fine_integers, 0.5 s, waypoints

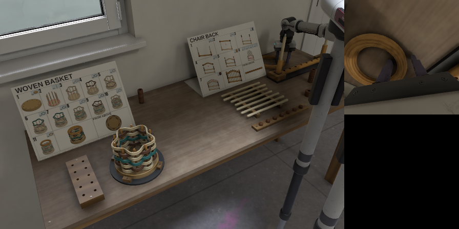R 903 97 15, 0 -1 -100, -2 -100 1, 50. Base. Camera -734 538 813, 80 11 -59, 11 -99 -5
90338,9696,1488,31326,-305,-34,5019,0,0,0

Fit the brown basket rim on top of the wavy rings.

90327,9672,1512,31326,-304,-33,532,2,0,0
